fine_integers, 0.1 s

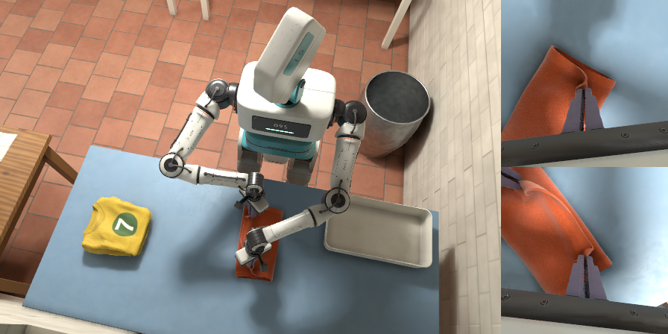R 361 -55 43, 15 0 -99, -67 -74 -10, 4. L 563 -27 38, 15 -6 -99, 65 -75 14, 4. Base. Camera 806 9 1536, -40 -7 -91, -19 98 1
36056,-5525,4294,-28730,11113,-2191,427,56262,-2746,3792,28329,10687,1894,430,0,0,0

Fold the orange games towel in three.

36201,-5486,4244,-28728,11146,-2180,0,56417,-2752,3793,28286,10678,1889,619,-7,2,3
